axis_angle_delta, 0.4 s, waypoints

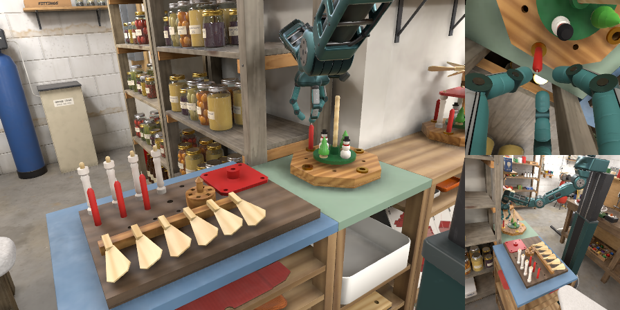R 617 -225 945, 1 1 -100, -23 97 1, 28, tips 0 -22 152, 19 11 152, -19 11 152. Base. Camera -216 317 1213, 88 -30 -36, -35 -94 -6

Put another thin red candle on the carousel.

position: -3.4 15.5 1.0; rotation: -0.01 0.04 1.00 8.9; gripper: 2.8; thumb: 0.0 0.0 0.0; index: -0.1 0.0 0.0; middle: 0.0 0.0 0.0
base: 0.0 0.0 0.0
